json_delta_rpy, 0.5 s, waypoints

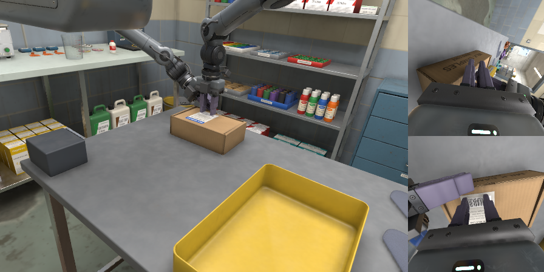R 493 -41 88, 0 0 -100, -2 -100 0, 34. L 541 -28 89, -2 -86 -51, -1 -51 86, 12. Base. Camera -336 -506 451, 78 44 -45, 53 -85 7

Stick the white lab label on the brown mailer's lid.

{"right": {"position": {"x": -26.9, "y": -45.9, "z": 57.9}, "rotation": {"roll": 0.0, "pitch": -0.5, "yaw": 0.0}, "grip": 0.64}, "left": {"position": {"x": 6.2, "y": 40.9, "z": 24.1}, "rotation": {"roll": 1.2, "pitch": 0.0, "yaw": 0.1}, "grip": 0.14}, "base": {"forward": -0.2, "left": 0.1, "turn_left": 0.0}}
